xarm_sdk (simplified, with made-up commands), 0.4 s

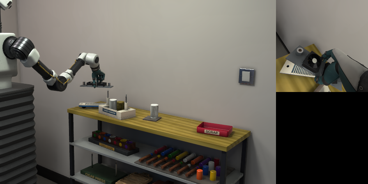R 637 -209 171, 1 0 -100, 97 25 1, 56, tips 15 8 124, 24 79 126, 6 79 125, -10 42 56, -22 41 51. Base. Camera -1229 -1590 567, 86 48 -19, 49 -87 2
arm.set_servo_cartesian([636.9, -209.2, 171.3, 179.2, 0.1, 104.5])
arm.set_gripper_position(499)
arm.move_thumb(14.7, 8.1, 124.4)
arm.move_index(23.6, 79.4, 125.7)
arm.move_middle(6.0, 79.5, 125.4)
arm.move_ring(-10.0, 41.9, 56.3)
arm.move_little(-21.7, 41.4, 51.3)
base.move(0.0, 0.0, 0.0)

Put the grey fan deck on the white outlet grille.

arm.set_servo_cartesian([642.2, -192.2, 85.0, 179.4, 0.0, 118.9])
arm.set_gripper_position(371)
arm.move_thumb(15.9, 30.3, 122.2)
arm.move_index(22.6, 68.1, 124.4)
arm.move_middle(6.5, 69.2, 123.0)
arm.move_ring(-10.4, 41.4, 56.8)
arm.move_little(-21.2, 41.4, 51.2)
base.move(-0.1, 0.2, 0.0)
